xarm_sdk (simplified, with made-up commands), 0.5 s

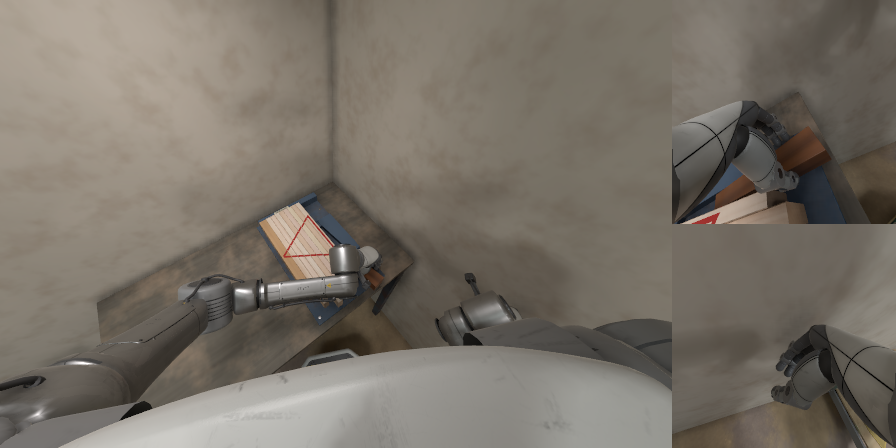R 195 -458 127, 10 -3 -99, -23 -97 1, 23, tips 15 31 134, 25 70 135, 7 70 135, -11 71 131. L 431 -191 43, -5 -3 -100, -54 84 0, 50, tips 13 -17 134, 25 -83 136, 6 -82 136, -11 -82 132. Base. Head -10 54. Camera 124 -15 805, 57 -10 -81, -18 -98 0
right.set_servo_cartesian([195.2, -457.6, 126.5, 179.5, -6.1, -13.2])
right.set_gripper_position(190)
right.move_thumb(15.2, 30.6, 134.5)
right.move_index(24.7, 70.3, 135.5)
right.move_middle(6.8, 69.5, 134.8)
right.move_ring(-10.9, 70.9, 131.2)
left.set_servo_cartesian([430.6, -190.9, 42.6, 179.8, -3.3, -147.6])
left.set_gripper_position(407)
left.move_thumb(13.0, -16.5, 134.4)
left.move_index(24.9, -82.7, 135.8)
left.move_middle(6.4, -82.0, 135.9)
left.move_ring(-11.3, -81.9, 131.7)
base.move(0.0, 0.0, 0.0)
head.move(-10.3, 54.4)

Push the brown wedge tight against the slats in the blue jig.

right.set_servo_cartesian([195.2, -457.5, 126.7, 179.4, -6.2, -13.1])
right.move_thumb(15.8, 30.6, 134.5)
right.move_index(24.6, 71.0, 136.2)
left.set_servo_cartesian([430.8, -190.4, 64.5, 179.8, -3.3, -147.6])
left.set_gripper_position(394)
left.move_thumb(13.2, -19.1, 134.4)
left.move_index(24.8, -82.2, 135.8)
left.move_middle(6.4, -82.9, 135.8)
left.move_ring(-11.3, -83.2, 131.6)
base.move(-0.1, 0.1, 0.0)
